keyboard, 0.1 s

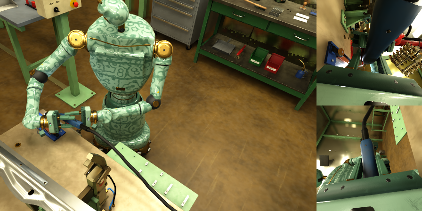R -340 993 831, 100 -3 6, 4 95 -30, 35. L -380 1007 862, -95 -11 -30, 0 -94 34, 43. Base. Camera 1824, 8 70 71, 99 -11 0

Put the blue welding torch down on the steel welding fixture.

R> d1 f1 x35 L> x6
